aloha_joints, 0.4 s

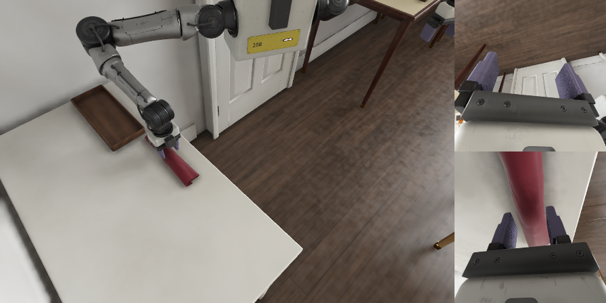R joints 24 93 -47 123 79 -69 8, 330 -471 57, 0 -1 -100, -43 90 -1, 48. L joints 42 115 -32 118 112 -91 13, 288 533 313, 0 0 -100, 0 -100 0, 94. Torso joints 265. Base. Camera 980 -432 860, -58 16 -80, 27 96 0
[0.727, 2.006, -0.567, 2.068, 1.950, -1.594, 0.235, 1.00, 0.414, 1.630, -0.816, 2.150, 1.384, -1.208, 0.133, 0.51, 0.265, 0.000, 0.000, 0.000]

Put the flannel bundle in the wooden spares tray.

[0.727, 2.006, -0.567, 2.068, 1.950, -1.594, 0.236, 1.00, 0.375, 1.580, -0.850, 2.111, 1.316, -1.165, 0.142, 0.47, 0.265, 0.000, 0.000, 0.000]
